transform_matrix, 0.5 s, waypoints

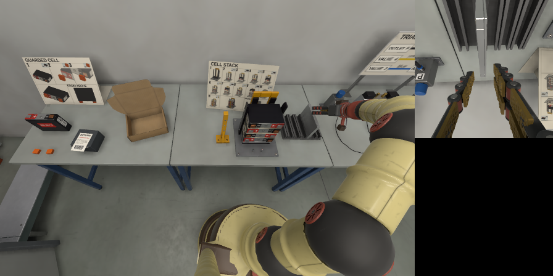R 731 -306 184, 62 13 -77, -19 98 1, 36. Base. Camera 44 199 894, 49 9 -86, 17 -98 0
matrix: -0.758 -0.187 0.625 0.731 -0.140 0.982 0.125 -0.306 -0.637 0.008 -0.771 0.184; gripper: 0.036
base: 0.000 0.000 0.000

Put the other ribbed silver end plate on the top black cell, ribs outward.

matrix: -0.760 -0.165 0.628 0.754 -0.125 0.986 0.108 -0.303 -0.637 0.004 -0.771 0.136
